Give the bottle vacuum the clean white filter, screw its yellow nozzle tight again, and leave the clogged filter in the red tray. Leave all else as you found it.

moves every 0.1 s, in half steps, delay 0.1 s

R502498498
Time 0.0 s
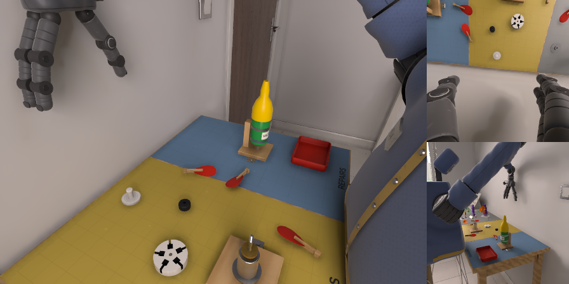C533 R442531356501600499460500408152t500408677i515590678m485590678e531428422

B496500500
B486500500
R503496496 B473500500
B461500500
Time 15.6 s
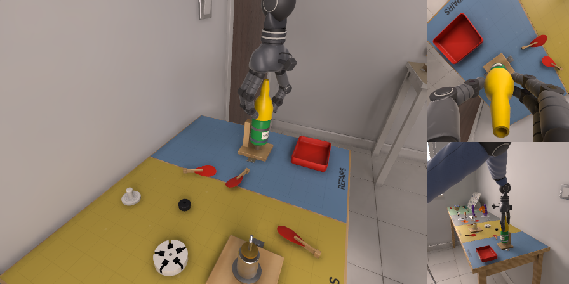C533 R537567407500600499412500453050t500464676i515536678m485536678e630455460

R500496498502400500500
R500496498502402500500e501488492
R499496496502400500500
R499496496502400500500e499486490
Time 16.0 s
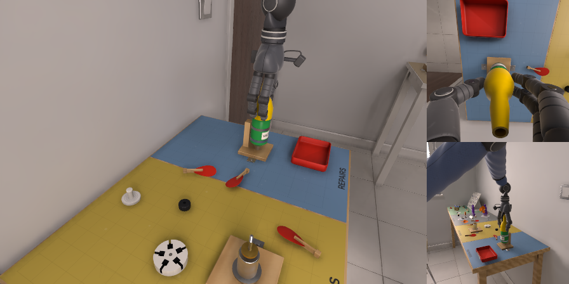C533 R537567408500600500463500407050t500464676i515536678m485536678e631452458

R499496496502400500500
R499496496502400500500e498486488
R499496496502400500500
R499496494502400500500e498484488
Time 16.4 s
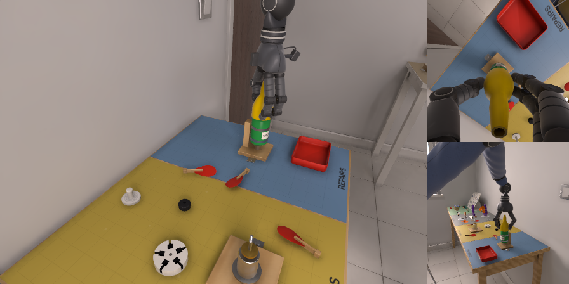C533 R537567408500600500534500406050t500464676i515536678m485536678e631449456

R499496494502400500500
R499496494502398500500e498484488
R501496494502400500500
R501496494502400500500e500484488
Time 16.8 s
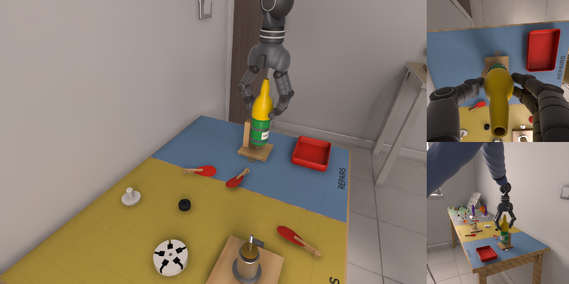C533 R536567407500600500588500453050t500464676i515536678m485536678e631445453

R501496494502400500500
R501496494500400502500e505484489
R503496494500400502500
R503496494500400500500
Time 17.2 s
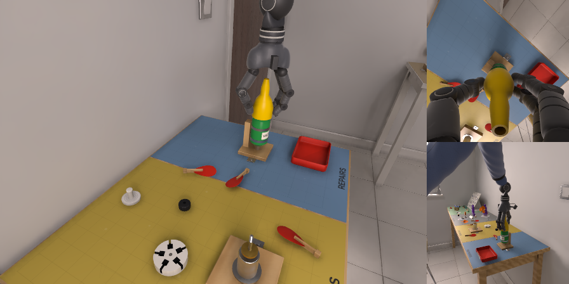C533 R536567407500600500597500524050t500464676i515536678m485536678e631441450

R503496494502400500500e502486488
R503496494500400500500
R503496496500400500500e504484487
R503496496500410500500e502496498
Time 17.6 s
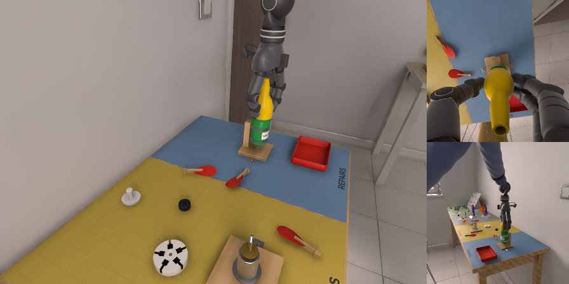C533 R536567407500600500557500582050t500464676i515536678m485536678e631437447

R503496496500428500500e501524522
R503496496500454500500t500516496i500487497m500487497e501538534
Rt500501500i500498500m500498500
Rt500498500i500501500m500501500
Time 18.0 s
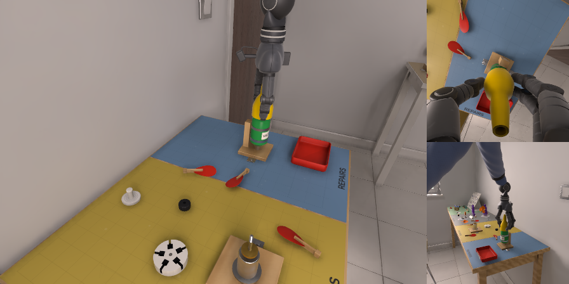C533 R537566407500600500507500600050t500464676i515536678m485536678e631439448

R503498496500500500500t500497500i500502500m500502500
Rt500497500i500503500m500503500
R502498498t500494500i500505500m500505500
Ri500505500m500505500
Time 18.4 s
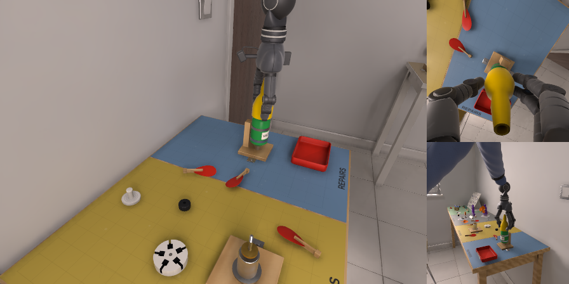C533 R537566406500600500505500600057t500461676i515540678m485540678e631440449

Rt500496500i500503500m500503500
hold
hold
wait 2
R500498498500528500500e496540531
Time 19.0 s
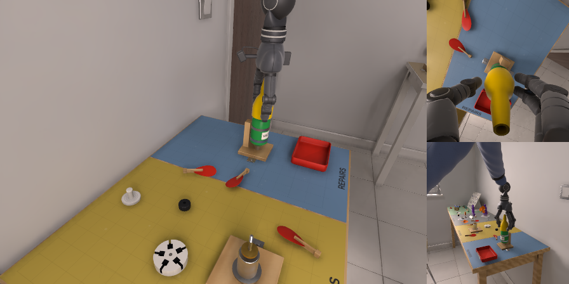C533 R537566406500600500505500600066t500455676i515544678m485544678e631440449

R500498498500556500500
R500500500500580500500
R497496496500592502500
R497496496500598502500
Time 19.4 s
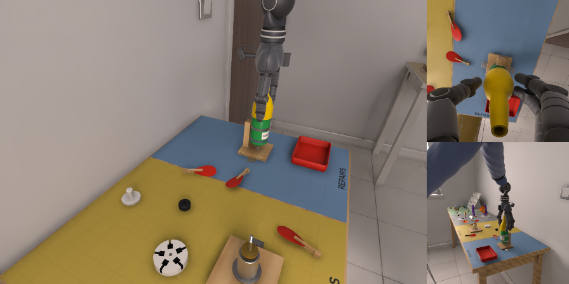C533 R537567407500600500539500592066t500455676i515544678m485544678e631446454

R500496498500600500500e496520513
R500498498500600500500
R500496498500598500500e497516510
R500498500498600500500
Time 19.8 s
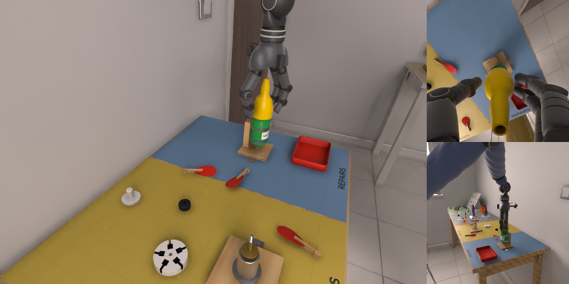C533 R536566407500600500590500543066t500455676i515544678m485544678e630450456

R500498500498598500500e501504504
R500498500500594500500
R500494498500594500500e501504504
R502498500500594500500
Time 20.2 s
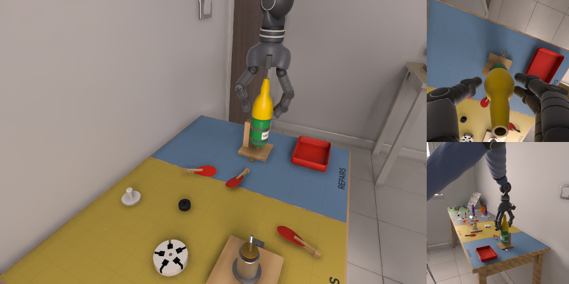C533 R536566407500600500596500473066t500455676i515544678m485544678e630451457

R502496502500600500500e502516512
R502498500500600500500
R502498498500600502500e502518512
R504498497500600502500
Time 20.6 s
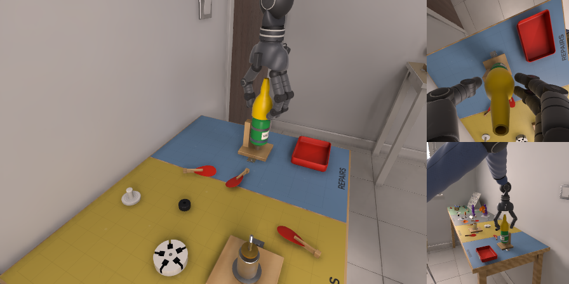C533 R536566408500600500556500417066t500455676i515544678m485544678e630454459

R504496497500600500500e499516510
R504496497498598500500
R502496498498600500500e501516510
R504498497498602500500
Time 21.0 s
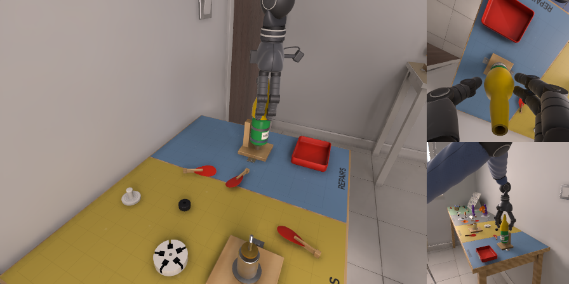C533 R536566408500600500486500401066t500455676i515544678m485544678e630457461

R503498496500600500500e497516508
R503498496500600500500
R503496496500592500500e501506504
R502496498500572500500e507480491
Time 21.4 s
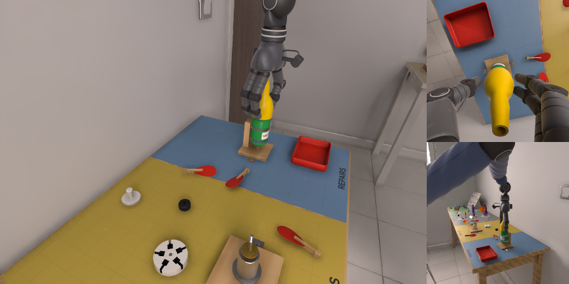C533 R537566408500600500423500436066t500455676i515544678m485544678e629460462

R501496496500550500500t500505500i500495500m500495500e509462481
R501496496500526500500
Rt500505500i500495500m500495500
Rt500505500i500495500m500495500
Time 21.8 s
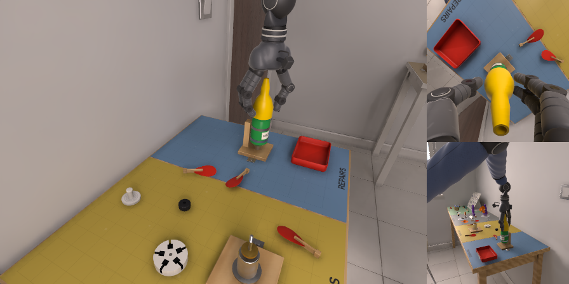C533 R537566407500600500404500471059t500459677i515541678m485541678e630454459

Rt500505500i500495500m500495500
Rt500505500i500500499m500499500
Rt500507499i500494499m500495499
Rt500517495i500486497m500486497
Rt500527491i500477494m500478494
Rt500527490i500477494m500477494
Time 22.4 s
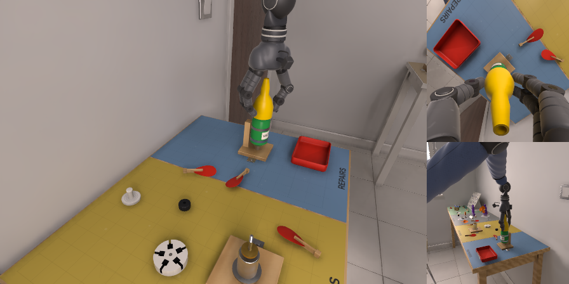C533 R537566407500600500404500471051t500464676i515537678m485537678e630454459

R502496498500492500500t500528490i500476494m500477494
R500496498500468500500m500477494e504496499
R500496498500442500500
R500496498502418500500e501490494
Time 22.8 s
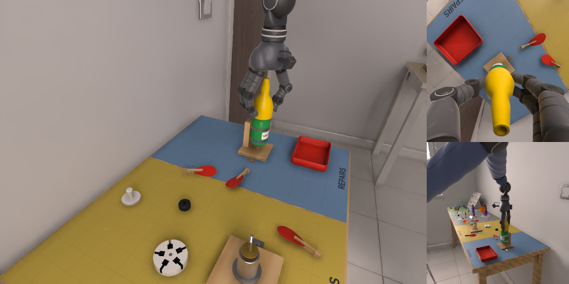C533 R537566408500600500410500457050t500465676i515537678m485536678e631454459

R500496498502406500500
R499496496502402500500e501486492
R499496496500400500500
R499496496502398500500e501486492
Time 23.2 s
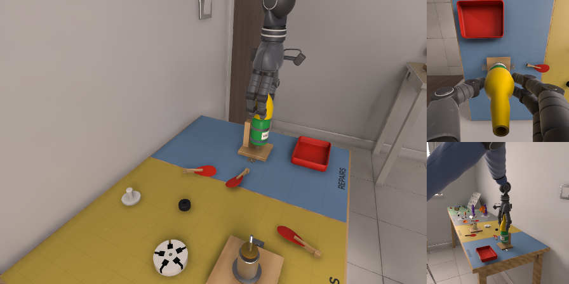C533 R537566408500600500457500410050t500464676i515537678m485536678e631451458

R499496496502400500500
R499496496502400500500e498484488
R499496496502400500500
R499496496502400500500e498484488
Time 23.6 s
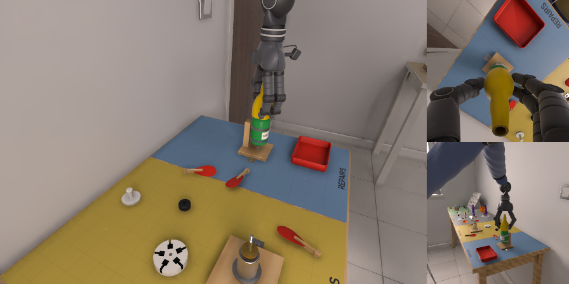C533 R536566408500600499529499404050t500464676i515536678m485536678e631448455

R501496496502400500500
R501496496502400500500e500484488
R501496496502400500500
R501496496502398502500e500484488
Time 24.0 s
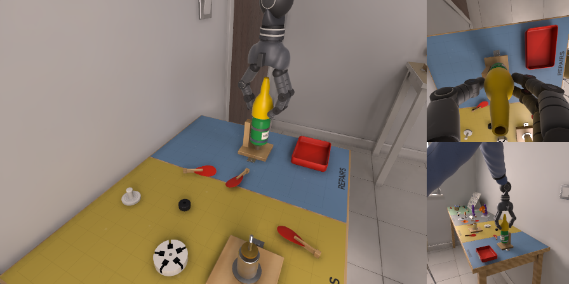C533 R536566407500600499585499448050t500464676i515536678m485536678e631444453

R501496496502400502500
R501496496502400502500e502486488
R501496496502400500500
R503496496502400500500e504484487
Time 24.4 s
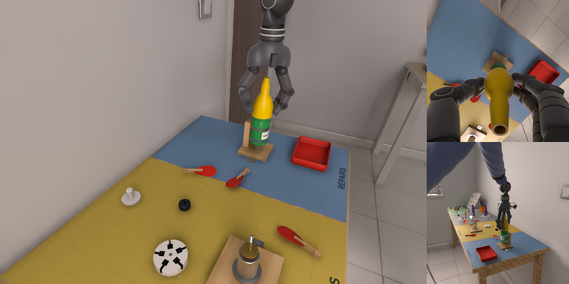C533 R536566407500600500598500518050t500464676i515536678m485536678e631440449

R503496496500398502500
R503496496500398502500e507484489
R504496497500400500500
R504496497502402500500
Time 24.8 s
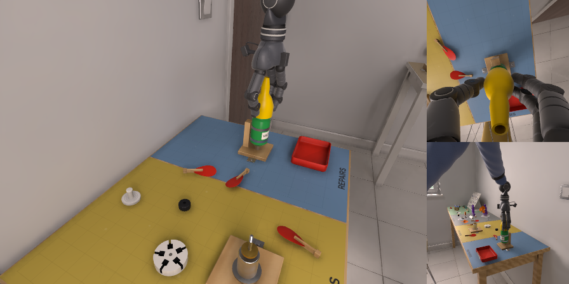C533 R536566407500600500560500580050t500464676i515536678m485536678e632436446

R502496498500414500500e503502504
R502496498500434500500e501526524
R502494498500460500500e501538534
R502490498e502534530
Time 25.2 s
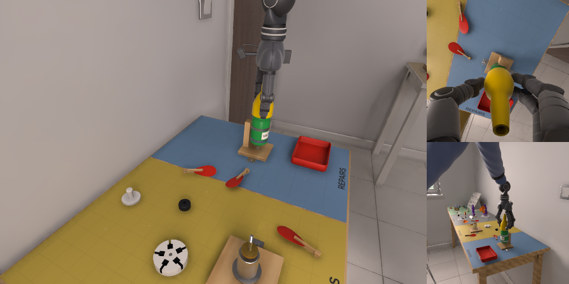C533 R537565407500600500509500600049t500464676i515536678m485536678e632436446

Re500520518
R501494496
hold
hold
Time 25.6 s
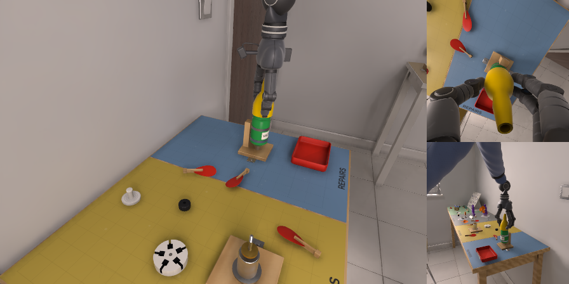C533 R537564407500600500505500600049t500464676i515536678m485536678e632440450

R500492498
R500466498e508516517
R494438499500504500500e510512515
R459428512500516500500
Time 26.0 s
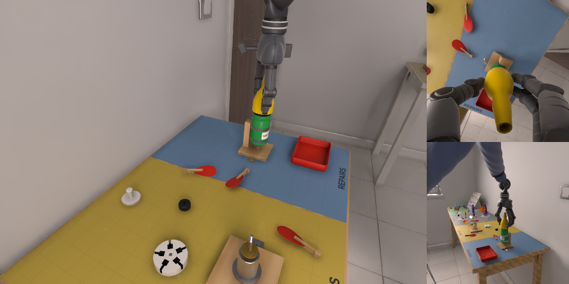C533 R537560407500600500506500600049t500464676i515536678m485536678e633441450

R418436521500528500500
R389468527500538500500
R380500534502544500500e407514466
R397546530502542500500e409534480
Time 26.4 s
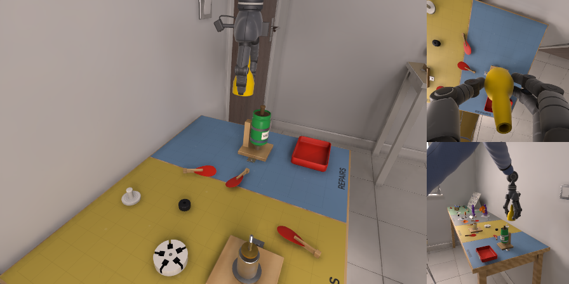C533 R519550412500600499528501596049t500464676i515536678m485536678e625440447

R420582523502540502500e419556499
R446612517500536502500e431572515
R465622511501530504500
R480624505503524504500
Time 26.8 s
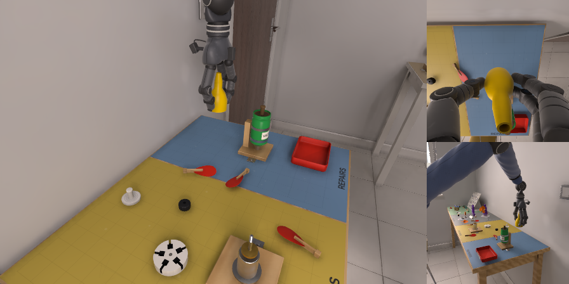C533 R503569417501600499553500585049t500464676i515536678m485536678e607449444

R490618501502520502500
R496596499500516502500e474582534
R502570498500512502500e487576536
R504548497
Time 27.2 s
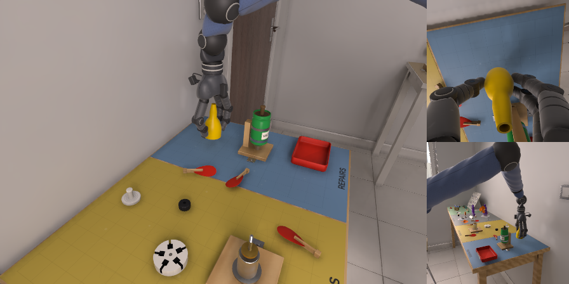C533 R500592418501600500564500577049t500464676i515536678m485536678e599465449

R501532496500502502500t500522494i500483496m500483496
R499514496t500507498i500494499m500494499
Rt500499500i500501500m500501500
Rt500498500i500502500m500502500
